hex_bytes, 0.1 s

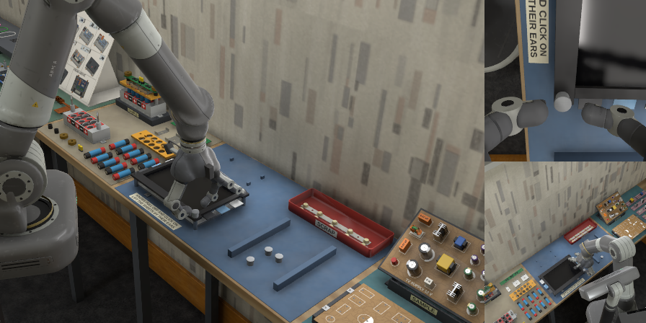R -84 840 1208, 4 100 3, 74 -4 68, 32, tips 0 -29 158, 30 123 159, 0 26 160, -30 123 159. Base. Camera 899, 2 50 86, 100 -3 0

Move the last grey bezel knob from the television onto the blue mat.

8017FC828800800800CAE800800800800800800800800800800800800800800800
